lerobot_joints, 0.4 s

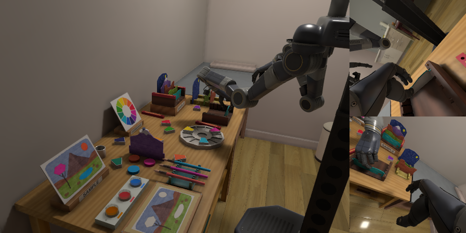R joints 88 14 -61 137 28 -107 -8, 343 -283 186, -1 0 -100, 100 2 -1, 77, tips 15 0 124, 24 90 126, 6 94 125, -10 40 67, -21 39 59. L joints -19 50 -7 43 48 -111 -139, 454 -73 72, 3 -37 -93, 97 25 -7, 13, tips 15 -33 125, 24 -60 125, 6 -61 126, -10 -40 66, -21 -39 59. Torso joints 619. Base. Camera -83 1232 621, 51 -76 -41, -82 -58 4
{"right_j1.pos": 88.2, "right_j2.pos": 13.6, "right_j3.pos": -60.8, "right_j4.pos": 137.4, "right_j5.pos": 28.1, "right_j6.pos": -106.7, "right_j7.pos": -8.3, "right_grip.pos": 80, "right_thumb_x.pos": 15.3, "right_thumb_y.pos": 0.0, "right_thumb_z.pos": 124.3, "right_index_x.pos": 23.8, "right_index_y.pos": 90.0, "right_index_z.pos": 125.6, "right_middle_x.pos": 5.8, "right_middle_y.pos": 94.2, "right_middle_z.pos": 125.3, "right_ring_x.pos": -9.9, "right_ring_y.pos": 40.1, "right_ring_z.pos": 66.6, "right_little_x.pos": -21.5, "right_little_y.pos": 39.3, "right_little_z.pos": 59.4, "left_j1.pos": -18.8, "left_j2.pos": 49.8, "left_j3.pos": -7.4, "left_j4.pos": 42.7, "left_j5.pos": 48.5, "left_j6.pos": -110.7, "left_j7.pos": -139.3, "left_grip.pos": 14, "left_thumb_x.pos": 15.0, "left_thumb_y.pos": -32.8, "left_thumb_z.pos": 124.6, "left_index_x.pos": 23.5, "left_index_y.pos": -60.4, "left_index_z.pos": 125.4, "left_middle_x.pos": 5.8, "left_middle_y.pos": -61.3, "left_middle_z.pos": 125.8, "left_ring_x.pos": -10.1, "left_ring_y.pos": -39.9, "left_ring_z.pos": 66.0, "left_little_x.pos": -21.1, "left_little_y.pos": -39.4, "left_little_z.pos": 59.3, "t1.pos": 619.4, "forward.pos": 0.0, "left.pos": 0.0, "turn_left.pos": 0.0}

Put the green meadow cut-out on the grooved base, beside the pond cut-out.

{"right_j1.pos": 67.9, "right_j2.pos": 29.0, "right_j3.pos": -58.9, "right_j4.pos": 120.2, "right_j5.pos": 29.6, "right_j6.pos": -96.1, "right_j7.pos": 4.5, "right_grip.pos": 43, "right_thumb_x.pos": 15.2, "right_thumb_y.pos": 19.9, "right_thumb_z.pos": 124.3, "right_index_x.pos": 23.8, "right_index_y.pos": 70.6, "right_index_z.pos": 125.6, "right_middle_x.pos": 6.8, "right_middle_y.pos": 74.2, "right_middle_z.pos": 125.4, "right_ring_x.pos": -9.9, "right_ring_y.pos": 40.1, "right_ring_z.pos": 66.3, "right_little_x.pos": -21.3, "right_little_y.pos": 39.3, "right_little_z.pos": 59.3, "left_j1.pos": -15.0, "left_j2.pos": 40.6, "left_j3.pos": -2.3, "left_j4.pos": 65.2, "left_j5.pos": 49.3, "left_j6.pos": -113.9, "left_j7.pos": -122.3, "left_grip.pos": 14, "left_thumb_x.pos": 15.1, "left_thumb_y.pos": -32.7, "left_thumb_z.pos": 124.6, "left_index_x.pos": 23.5, "left_index_y.pos": -60.4, "left_index_z.pos": 125.3, "left_middle_x.pos": 5.7, "left_middle_y.pos": -61.7, "left_middle_z.pos": 125.8, "left_ring_x.pos": -10.1, "left_ring_y.pos": -39.8, "left_ring_z.pos": 66.1, "left_little_x.pos": -20.8, "left_little_y.pos": -39.5, "left_little_z.pos": 59.4, "t1.pos": 619.2, "forward.pos": 0.1, "left.pos": 0.0, "turn_left.pos": 0.0}
